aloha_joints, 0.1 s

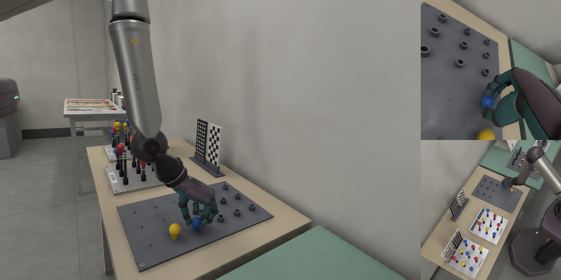R joints 10 69 -7 102 -14 -28 15, 547 -115 857, 0 0 -100, 98 -19 0, 20, tips 15 30 124, 24 64 125, 6 65 125, -10 40 59, -21 39 53. Torso joints 864. Base. Camera 369 -553 1208, 40 87 -27, 91 -40 8
[0.177, 1.197, -0.124, 1.776, -0.240, -0.497, 0.259, 0.21, 0.015, 0.030, 0.124, 0.024, 0.064, 0.125, 0.006, 0.065, 0.125, -0.010, 0.040, 0.059, -0.021, 0.039, 0.053, 0.864, 0.000, 0.000, 0.000]

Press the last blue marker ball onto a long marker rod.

[0.174, 1.151, -0.123, 1.806, -0.243, -0.481, 0.260, 0.05, 0.017, 0.050, 0.117, 0.023, 0.054, 0.122, 0.006, 0.055, 0.121, -0.010, 0.040, 0.058, -0.021, 0.040, 0.052, 0.864, 0.000, 0.000, 0.000]
